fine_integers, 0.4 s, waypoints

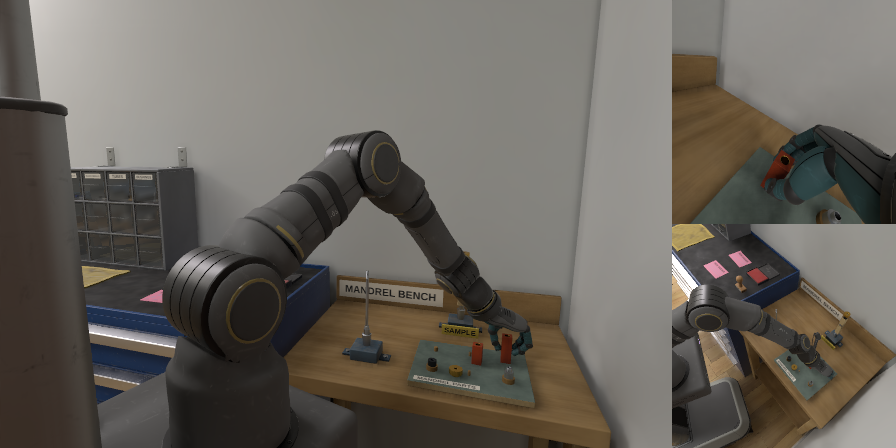R 619 -182 826, 35 11 -93, 31 -95 0, 18, tips 13 23 104, 20 54 105, 5 53 105. Base. Camera -221 -335 1217, 81 56 -17, 56 -83 0
61868,-18218,82621,-29909,-4756,-5746,1807,1311,2326,10435,1971,5450,10501,503,5337,10512,0,0,0

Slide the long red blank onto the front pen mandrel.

61872,-18213,82616,-29907,-4756,-5748,111,1308,3229,10268,1904,5131,10431,528,4913,10366,-3,-1,0
